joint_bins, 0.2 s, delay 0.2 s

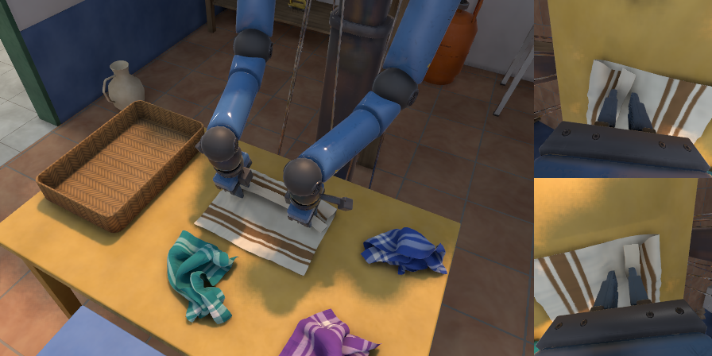R joints -17 13 74 6 -106 -73, 419 -89 40, -34 0 -94, -94 -1 34, 22. L joints -15 13 75 6 -107 -74, 419 103 40, -34 0 -94, 94 1 -34, 23. Torso joints 763. Base. Camera 1006 291 810, -61 -32 -72, -48 88 2

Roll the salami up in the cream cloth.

124 122 147 126 124 158 118 132 121 150 126 123 136 89 128 128 128 128
